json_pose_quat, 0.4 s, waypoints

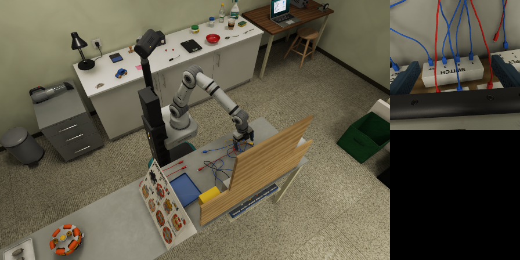R 238 -523 248, 11 -24 -97, 99 0 12, 110. Base. Camera -478 -1093 1481, 33 53 -78, 85 -53 -1
{"arm": {"position": [0.238, -0.523, 0.248], "rotation": [0.125, 0.707, 0.694, -0.044], "gripper": 0.110}, "base": [0.000, 0.000, 0.000]}

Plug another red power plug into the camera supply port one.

{"arm": {"position": [0.363, -0.414, 0.280], "rotation": [-0.030, 0.712, 0.701, 0.031]}}
